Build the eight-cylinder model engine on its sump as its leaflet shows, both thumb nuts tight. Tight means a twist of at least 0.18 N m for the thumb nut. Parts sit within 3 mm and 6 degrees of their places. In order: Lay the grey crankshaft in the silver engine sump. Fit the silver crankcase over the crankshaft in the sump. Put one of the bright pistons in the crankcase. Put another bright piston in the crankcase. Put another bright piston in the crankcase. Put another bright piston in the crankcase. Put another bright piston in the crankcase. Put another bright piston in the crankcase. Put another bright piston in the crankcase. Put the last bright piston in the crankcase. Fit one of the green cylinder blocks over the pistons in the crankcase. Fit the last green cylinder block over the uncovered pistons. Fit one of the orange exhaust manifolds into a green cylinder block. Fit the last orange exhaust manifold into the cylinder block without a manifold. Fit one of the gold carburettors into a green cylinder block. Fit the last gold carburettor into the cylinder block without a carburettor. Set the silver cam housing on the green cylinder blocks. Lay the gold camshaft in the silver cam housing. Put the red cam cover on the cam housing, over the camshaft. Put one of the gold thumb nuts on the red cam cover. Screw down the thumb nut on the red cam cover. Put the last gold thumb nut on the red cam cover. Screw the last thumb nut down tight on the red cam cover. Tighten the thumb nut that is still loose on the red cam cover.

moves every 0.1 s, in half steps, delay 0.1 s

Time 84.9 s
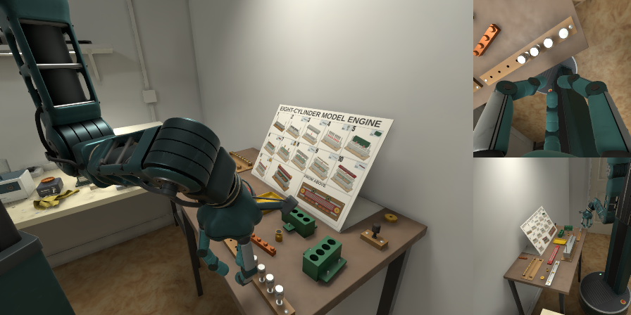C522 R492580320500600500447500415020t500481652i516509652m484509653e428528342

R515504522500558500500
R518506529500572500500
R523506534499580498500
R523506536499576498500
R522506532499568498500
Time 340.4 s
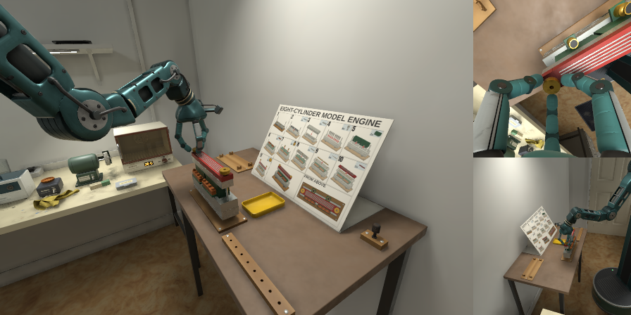C522 R460558422500600500445500416031t500476652i521512652m480512652e425515348

R500500500500534500500t500505500i496498500m504498500
R499500498498564501500t500499500i496498500m501500500
R497500499498590501500t500505498i495497498m506496497
R498500501500606500500t500514493i485491491m518490490
R501500502500610500500t500524488i476486484m527484482
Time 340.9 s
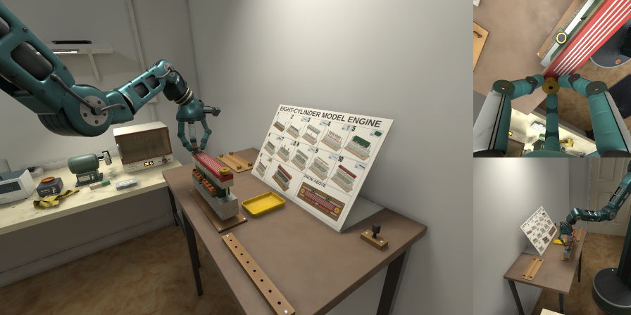C522 R459558422499600500416499446025t500477653i516510653m482510653e424513351

R501498502499610498500t500525487i475485483m528484481
R500498500499608498500m527484481
R502498499500608500500
R501498497500608500500i475485483
R501498497498600501500i475485483m526484482
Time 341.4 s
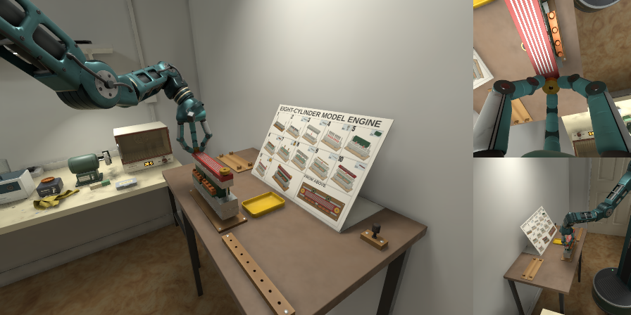C522 R459558422500600501408500538021t500479652i515509651m484509652e425502365

R501498497498590501500
R501498497500570500500
R500496496500538500500
hold
R500498496501502502500i475485483m526483482
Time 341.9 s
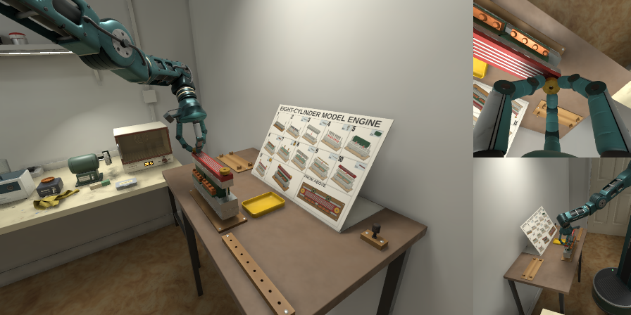C522 R460558422501600500452500588021t500480652i516509651m484509652e431484377

Ri475485483m526483482
Ri475485483m526483482
R500498496500500500500i475485483m526483482
Ri475485483m526483482
Ri475485483m526483482
